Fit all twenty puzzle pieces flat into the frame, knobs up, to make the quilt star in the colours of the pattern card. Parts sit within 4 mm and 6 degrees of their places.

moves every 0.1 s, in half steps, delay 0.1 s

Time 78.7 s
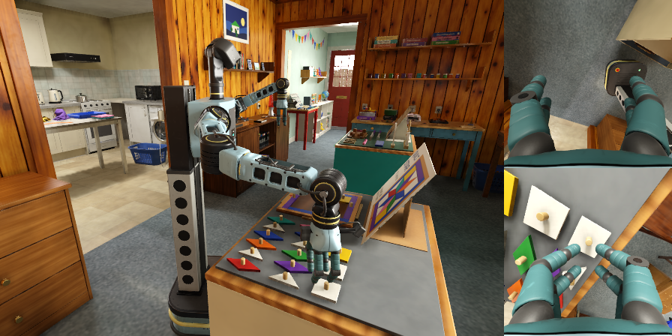C518 R541611388500600501503501400020t519482631i519518631m481518631r481482631e477548429 L544562663500600500494500400112t519566631i519434631m481434631r481566631e478540682

hold
hold
hold
hold
R499498502
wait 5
R499516502498500499500
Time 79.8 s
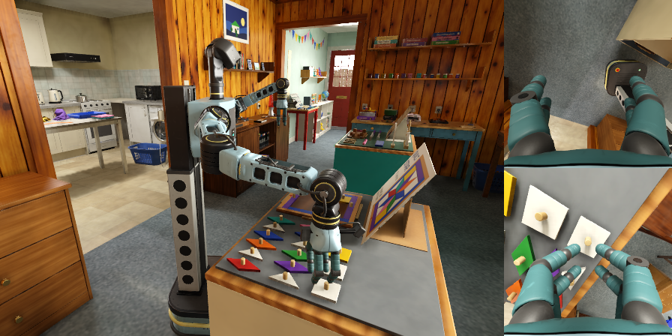C518 R541611388500600501503501400020t519482631i519518631m481518631r481482631e476548429 L544562663500600500494500400112t519566631i519434631m481434631r481566631e478540682

R499532502t500506500i500496500m500495500r500505500
R498540501
R498534501t500506500m500495500r500505500
R498522501i500496501m500495500r500505500
Rt500502499i500499500m500498499r500502499
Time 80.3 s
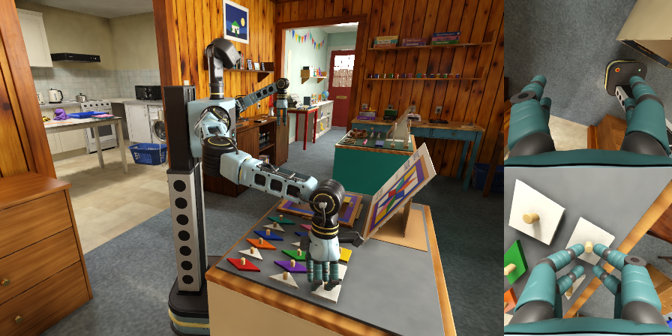C518 R541618388500600500503500400010t519488631i519515631m481513631r481487631e477550430 L544562663500600500494500400112t519566631i519434631m481434631r481566631e478540682

Rt500504498i500494498m500494498r500506498
Rt500507497i500490496m500491496r500510496
Rt500508496i500488494m500489495r500511495
Rt500508497i500487495r500509496
hold
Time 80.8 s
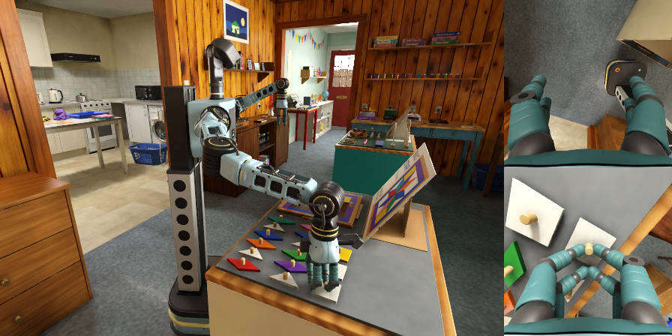C518 R541618388500600500503500400007t519490630i519513631m481506628r481494628e477550430 L544562663500600500494500400112t519566631i519434631m481434631r481566631e478540682

R498496501
R499476504
R501452513500496500500
R504440543500486500500
R507442577500474500500
R509460607500466500500
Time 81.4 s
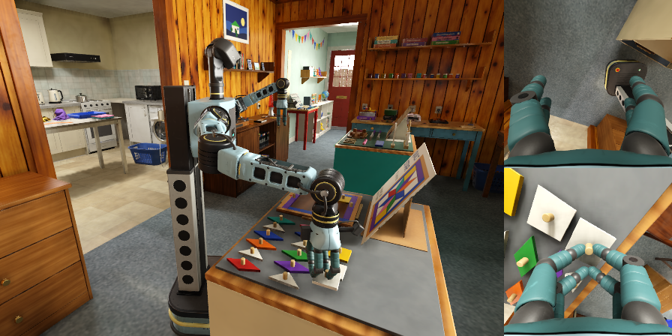C518 R542609395501600499510499401007t519490630i519513631m481506628r481494628e473546428 L544562663500600500494500400112t519566631i519434631m481434631r481566631e478540682

R513478622502460501500
R513492629502458501500
R515498629502458501500
R514500631502458501500
R516500632504458501500
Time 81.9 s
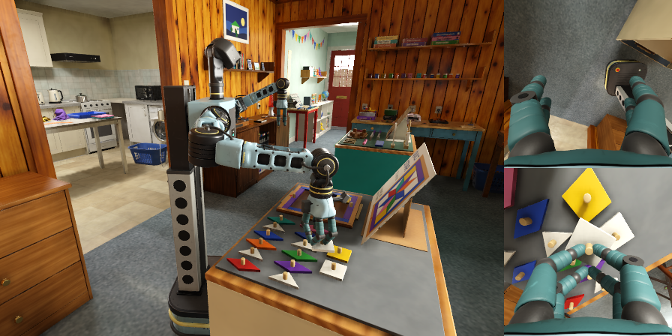C518 R546607423501600498541498409007t519490630i519513631m481506628r481494628e470544428 L544562663500600500494500400112t519566631i519434631m481434631r481566631e478540682

R516498632504458501500e530516504
R519498630502458501500
R519498630502458501500
R519500630502458501500
R517500630502458501500
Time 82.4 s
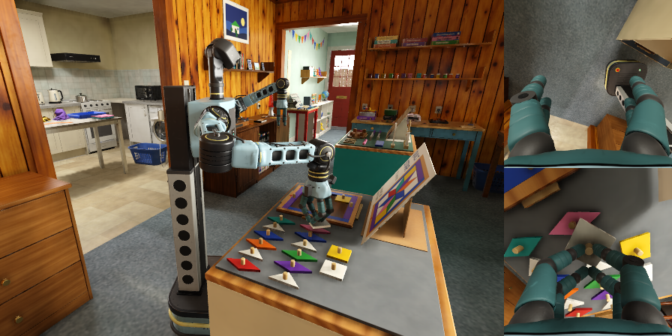C518 R551607453500600499569499428007t519490630i519513631m481506628r481494628e478549430 L544562663500600500494500400112t519566631i519434631m481434631r481566631e478540682

R517500628502458501500
R517498628502458499500
R519498628502460499500
R519498628500460500500
R520500626500460500500e581528559
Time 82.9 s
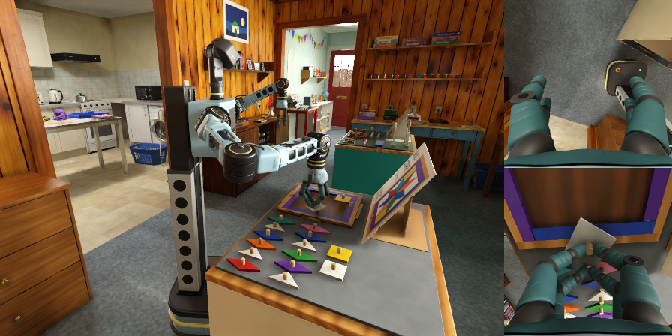C518 R556606483500600500589500454007t519490630i519513631m481506628r481494628e495558438 L544562663500600500494500400112t519566631i519434631m481434631r481566631e478540682

R518500626500458500500
R518498626502460499500
R518498626502460499500
R518500626502460499500
R517502615500464500500
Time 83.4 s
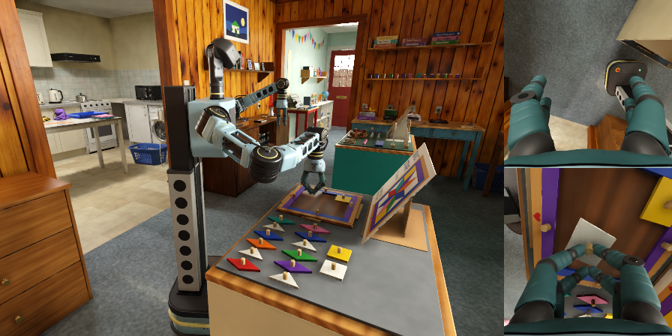C518 R562607512500600500599500485007t519490630i519513631m481506628r481494628e512563455 L544562663500600500494500400112t519566631i519434631m481434631r481566631e478540682

R515504600501468498500
R510512574502476499500
R505518547502484499500
R502514523
hold
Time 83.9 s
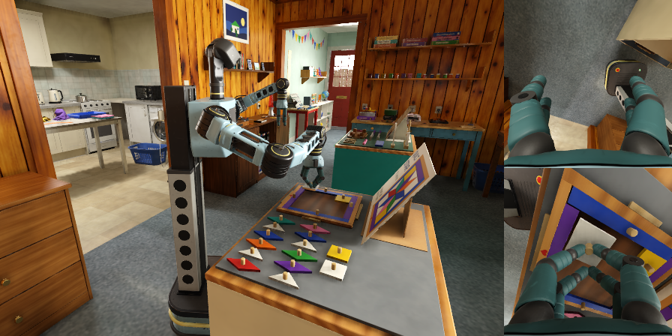C518 R565609528500600500600500502007t519490630i519513631m481506628r481494628e520565467 L544562663500600500494500400112t519566631i519434631m481434631r481566631e478540682

Ri500487494
hold
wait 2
R499500498
R497500495
hold
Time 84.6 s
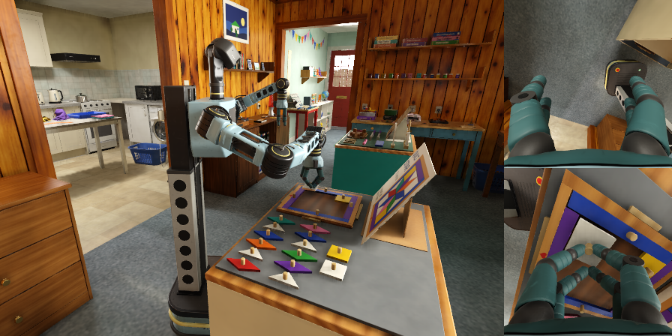C518 R565610528500600500600500502007t519490630i519513630m481506628r481494628e520565467 L544562663500600500494500400112t519566631i519434631m481434631r481566631e478540682

hold
hold
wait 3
R498516499
R496532499500498500500
R496536499
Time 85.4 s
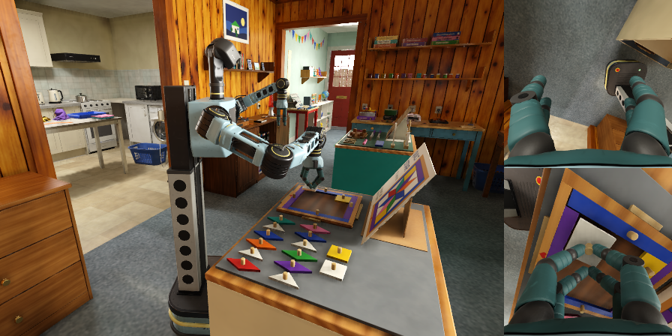C518 R565611528500600500600500502007t519490630i519513630m481506628r481494628e519566467 L544562663500600500494500400112t519566631i519434631m481434631r481566631e478540682

R496528499
R498518501e500500500
R497510503501500498500
R496504505
R496502505
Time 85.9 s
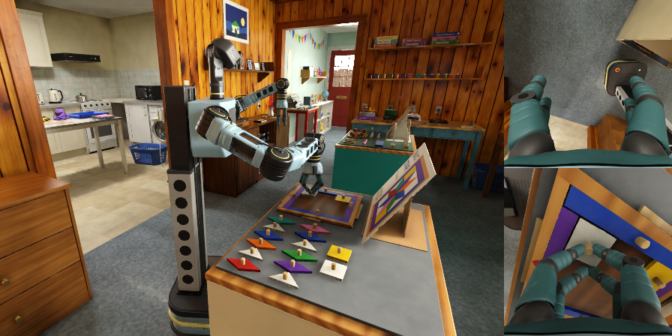C518 R564617529500600500600500503007t519490631i519513630m481506628r481494628e519567467 L544562663500600500494500400112t519566631i519434631m481434631r481566631e478540682

R497502503
R498502499t500505498i500490496m500495498r500505498
Rt500502500i500497499m500498500r500502500
Rt500499500i500501500m500501500r500499500
Rt500497500i500503500m500503500r500497500
Rt500495500i500505500m500505500r500495500
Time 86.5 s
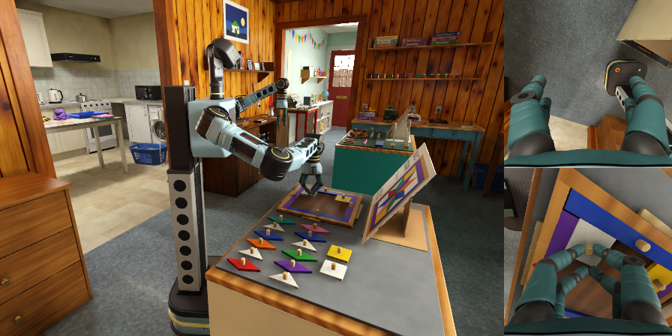C518 R564617529500600500600500503009t519489631i519514631m481508629r481493629e519567467 L544562663500600500494500400112t519566631i519434631m481434631r481566631e478540682

Rt500493500i500506500m500507501r500492501
Ri500503500m500508501r500492501
Rt500497500m500506501r500493501
Rm500505501r500495501
Rm500503501
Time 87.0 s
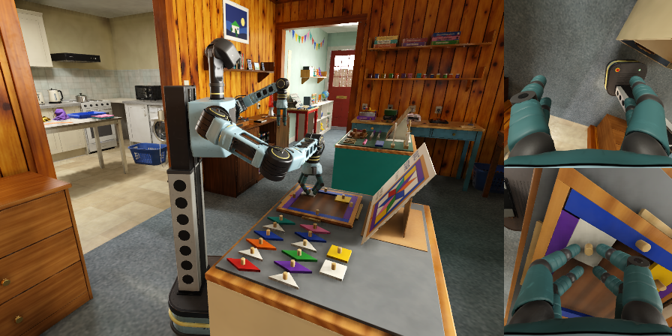C518 R564617529500600500600500503021t519482631i519519631m481516630r481484630e519567467 L544562663500600500494500400112t519566631i519434631m481434631r481566631e478540682

hold
Rm500501501
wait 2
R498476491
R497454480
R495450446
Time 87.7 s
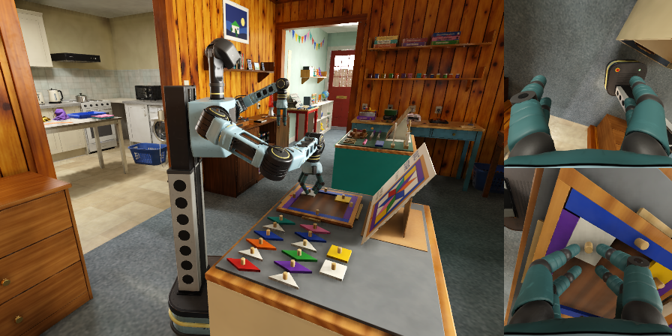C518 R564614528501600500600499503021t519482631i519519631m481519631r481482631e519566466 L544562663500600500494500400112t519566631i519434631m481434631r481566631e478540682

R492462410
R491480385
R492490375
R493498373
R493498373
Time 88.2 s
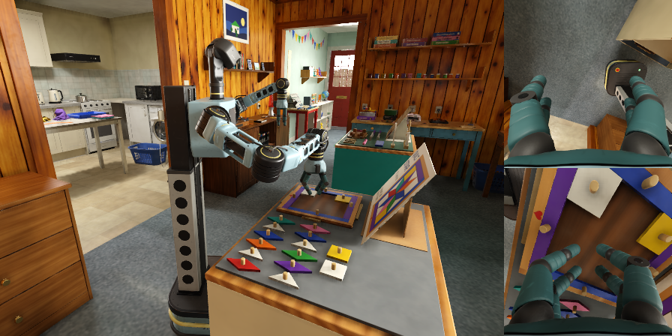C518 R562609504501600501600499503021t519482631i519519631m481519631r481482631e508562450 L544562663500600500494500400112t519566631i519434631m481434631r481566631e478540682

R492500375
R492500375e441470444
R492500375
R490500374
R490500374
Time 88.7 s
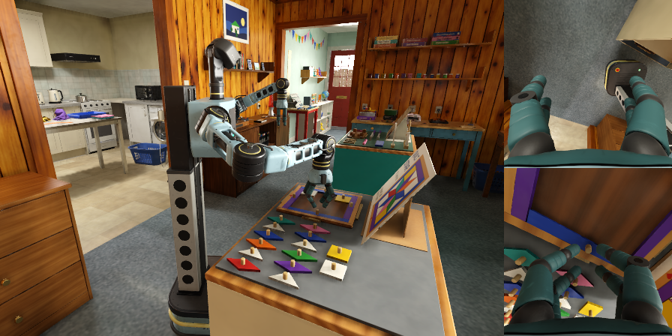C518 R560609476501600501600499503021t519482631i519519631m481519631r481482631e494556437 L544562663500600500494500400112t519566631i519434631m481434631r481566631e478540682

R492500375
R492498375
R492498375
R492500375
R492500375
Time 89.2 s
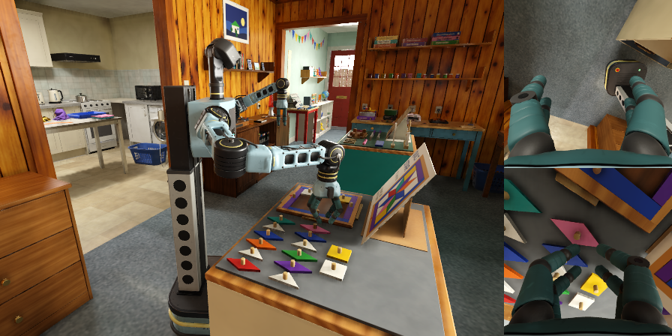C518 R558609447500600501600500503021t519482631i519519631m481519631r481482631e483551431 L544562663500600500494500400112t519566631i519434631m481434631r481566631e478540682

R492500377
R492498377
R492500377
R493500379
R492502390
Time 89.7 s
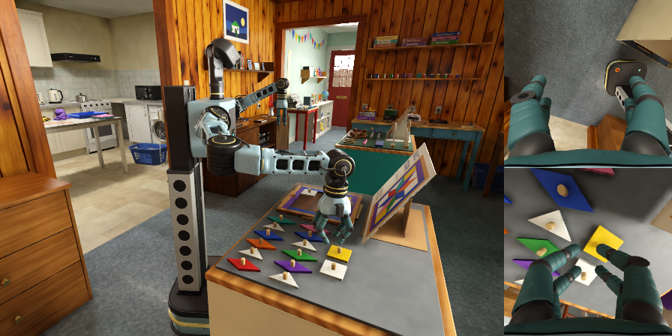C518 R556609418500600501600500503021t519482631i519519631m481519631r481482631e481549431 L544562663500600500494500400112t519566631i519434631m481434631r481566631e478540682

R492504404
R494508426
R497510445
R498508470
R499504489
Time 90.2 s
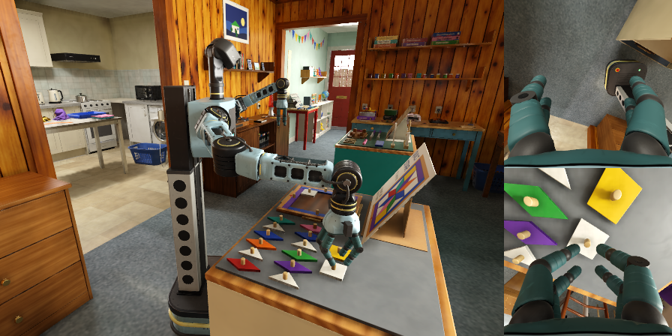C518 R555611402500600501600500503021t519482631i519519631m481519631r481482631e485551432 L544562663500600500494500400112t519566631i519434631m481434631r481566631e478540682

hold
hold
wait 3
R499498502
R499498504
hold
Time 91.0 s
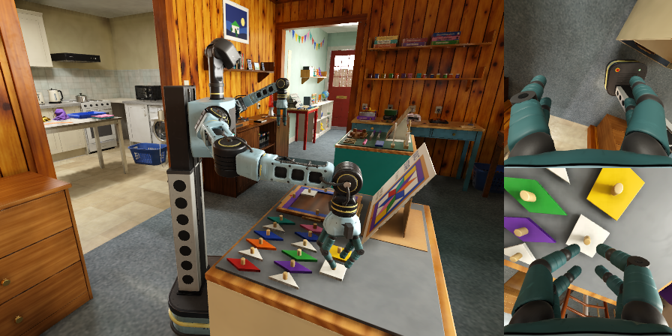C518 R555611402500600500600500503021t519482631i519519631m481519631r481482631e485551432 L544562663500600500494500400112t519566631i519434631m481434631r481566631e478540682

hold
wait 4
R496516499
R496534499t500505500i500496500m500495500r500504500e508506502
R496542501e508506502
R498534501i500496500m500495500
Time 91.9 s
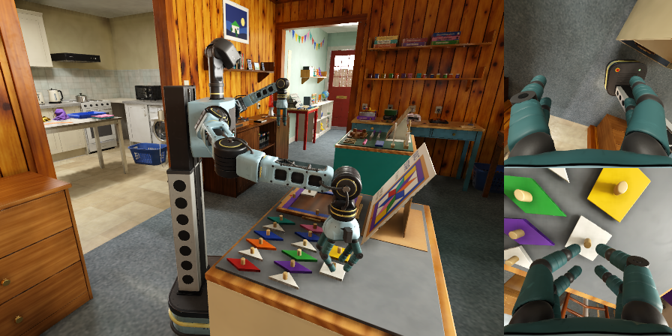C518 R555616402500600500600500503016t519485631i519517631m481516631r481484631e485552432 L544562663500600500494500400112t519566631i519434631m481434631r481566631e478540682

R498520501500500500500t500504500i500496500m500495500r500504500
Ri500496500r500504500
Rt500501500i500500501m500499500r500500501
Rt500503499i500495499m500495498r500504499
Rt500506497i500490496m500490495r500508496
R498500499t500508497i500487495m500488495r500511495
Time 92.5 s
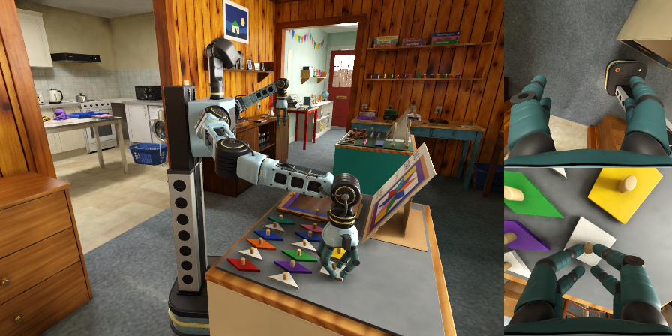C518 R555618402500600500600500503009t519488631i519513631m481510630r481489631e486552433 L544562663500600500494500400112t519566631i519434631m481434631r481566631e478540682

Rt500507497
R499496502t500508497i500488495m500493497r500507497
R499476504
R501454513
R511440541
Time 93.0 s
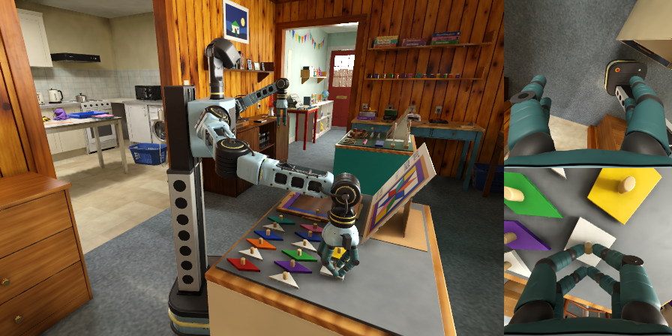C518 R555616402500600500600500503007t519489630i519512631m481505628r481493629e485551432 L544562663500600500494500400112t519566631i519434631m481434631r481566631e478540682

R518442574
R528460604
R532478620
R535492625502498501500
R534496626
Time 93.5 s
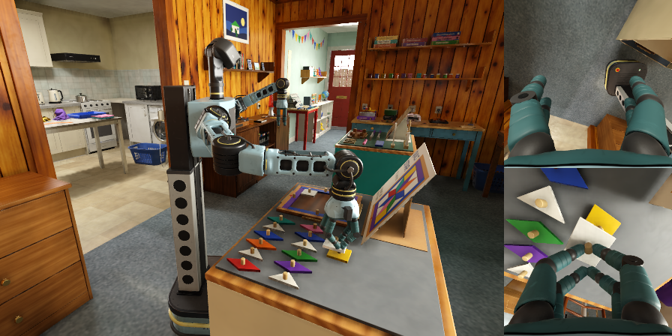C518 R561607422500600499600500503007t519489630i519512631m481505628r481493629e486551432 L544562663500600500494500400112t519566631i519434631m481434631r481566631e478540682

R534498626502498501500
R532498626e545514523
R532500626502498501500e550514529
R535498625e555514534
R535498625
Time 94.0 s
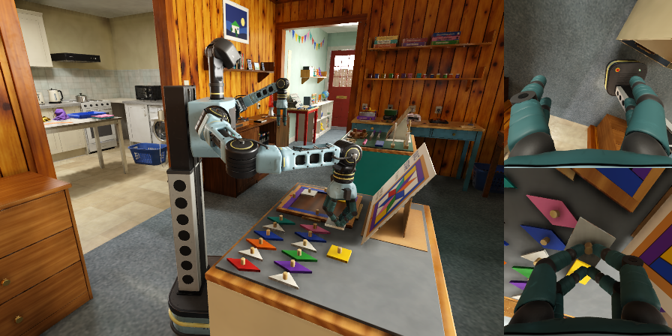C518 R570607450500600500600500505007t519489630i519512631m481505628r481493629e496554438 L544562663500600500494500400112t519566631i519434631m481434631r481566631e478540682

R534500622501498498500
R530502613
R526504599501498498500
R518510574
R511518549
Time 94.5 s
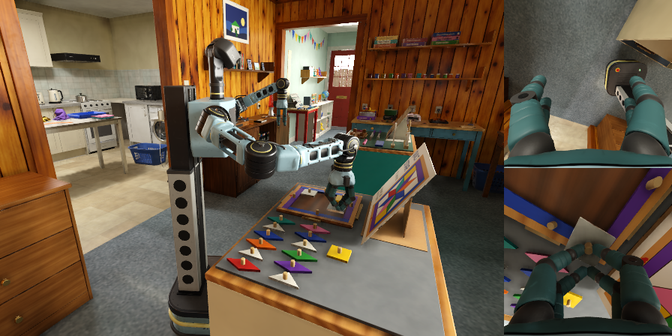C518 R578607476500600500600500506007t519489630i519512631m481505628r481493629e508558448 L544562663500600500494500400112t519566631i519434631m481434631r481566631e478540682

R505516524
hold
hold
hold
hold
hold
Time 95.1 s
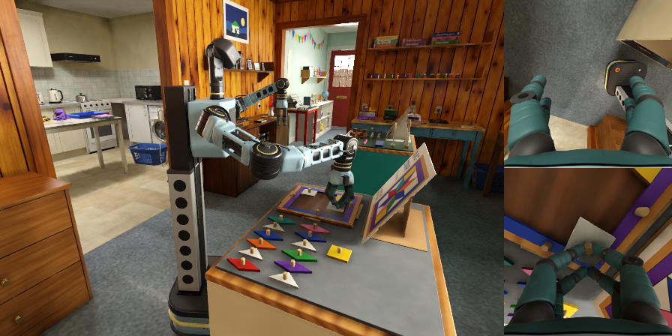C518 R580610481500600500600500506007t519489630i519512631m481505628r481493629e509559450 L544562663500600500494500400112t519566631i519434631m481434631r481566631e478540682

R497500497
hold
Rt500507497i500487494
R499498498
hold
hold
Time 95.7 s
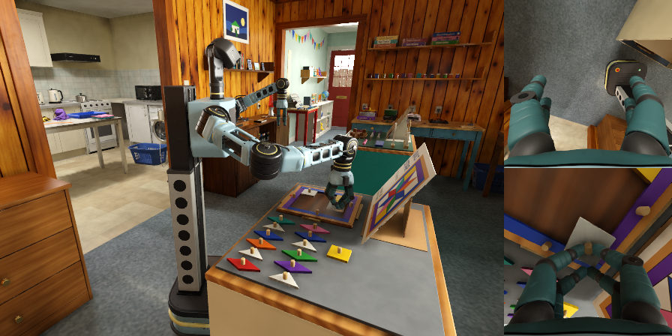C518 R579610480500600500600500506007t519489630i519512630m481505628r481493629e509559449 L544562663500600500494500400112t519566631i519434631m481434631r481566631e478540682

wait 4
R496516499500502500500
R494532498500504500500
R497536497
R499528498
R499518496
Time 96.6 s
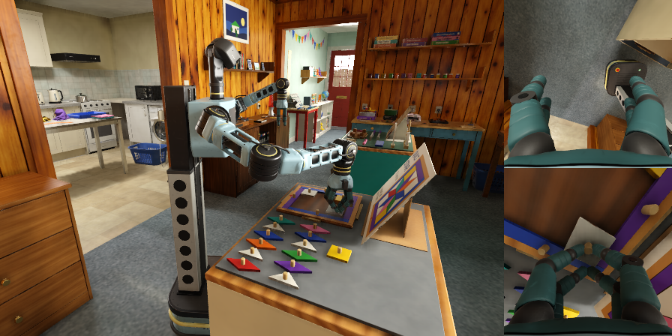C518 R579615480500600500600500504007t519489630i519512630m481505628r481493629e509561450 L544562663500600500494500400112t519566631i519434631m481434631r481566631e478540682

R499510496
R500504494
R500502492
hold
R499502498t500505498i500490496m500495498r500505498
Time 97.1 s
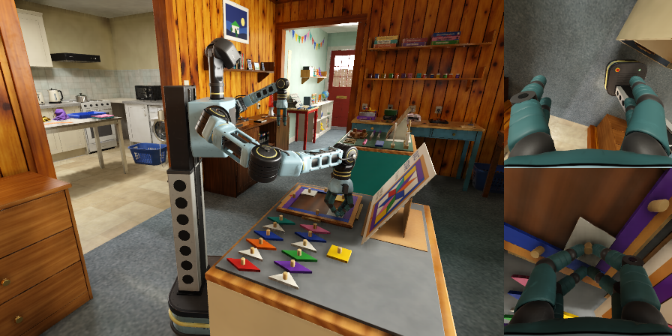C518 R580617479500600500600500504007t519489630i519512630m481505628r481493629e508561450 L544562663500600500494500400112t519566631i519434631m481434631r481566631e478540682

Rt500502500i500497499m500498500r500502500
Rt500499500i500501500m500501500r500499500
Rt500497500i500503500m500503500r500497500
Rt500495500i500505500m500505500r500495500
Rt500494500i500506500m500509501r500494501
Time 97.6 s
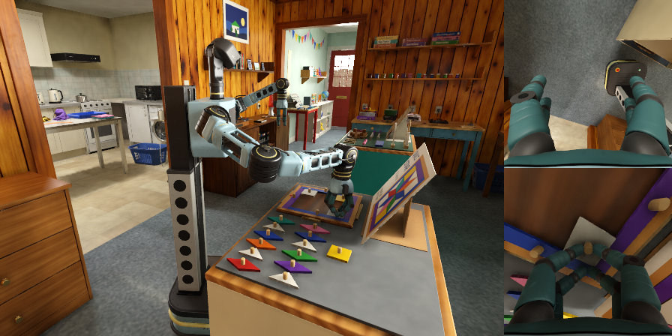C518 R580617479500600500600500504013t519486631i519515631m481507629r481490629e508562450 L544562663500600500494500400112t519566631i519434631m481434631r481566631e478540682

Ri500503500m500509501r500493501
Rm500508501r500494501
Rm500505501r500496501
Rm500503501
hold
Rr500499501
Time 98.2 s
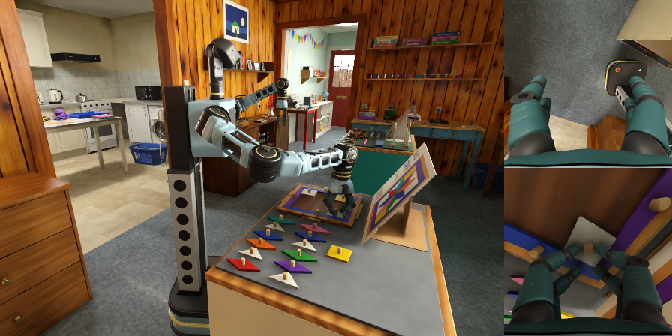C518 R580617479500600500600500504021t519481631i519518631m481518631r481482631e508562450 L544562663500600500494500400112t519566631i519434631m481434631r481566631e478540682

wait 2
R496474493
R493454479500498500500
R486450446500492500500
R480464411500486500500e468472460
R476480387500482500500
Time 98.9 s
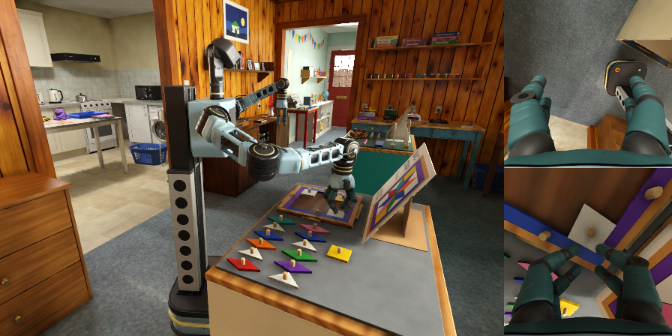C518 R578610471500600500600500508021t519481631i519518631m481518631r481482631e505558445 L544562663500600500494500400112t519566631i519434631m481434631r481566631e478540682

R475490378500480500500
R473496376500480500500
R473498376500480500500
R475500378500480500500
R474500380499480502500
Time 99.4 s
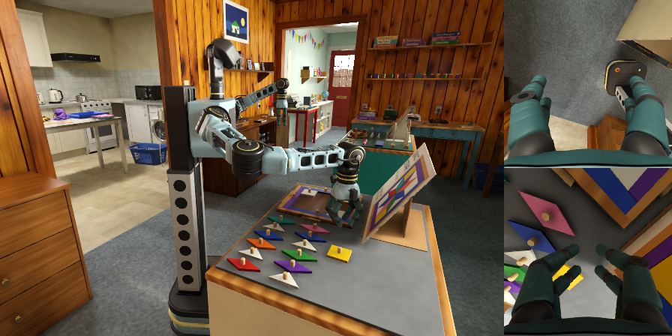C518 R572609443501600501597499524021t519481631i519518631m481518631r481481631e495554437 L544562663500600500494500400112t519566631i519434631m481434631r481566631e478540682

R476502389498482501500
R478504404498484499500
R482508424498488499500
R487510444498490499500
R490508468
